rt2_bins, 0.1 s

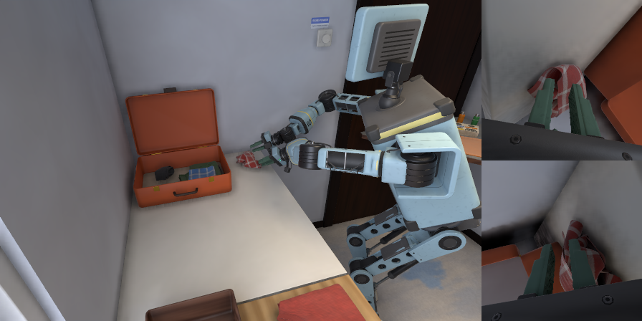R 699 -256 61, 90 8 -43, -43 -4 -90, 19. L 626 -148 36, 87 -4 -50, 45 48 75, 19. Base. Camera 378 1068 773, 25 -83 -50, -96 -27 -3

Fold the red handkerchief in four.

0 128 128 128 128 128 128 212 129 128 127 128 128 128 211 128 128 128
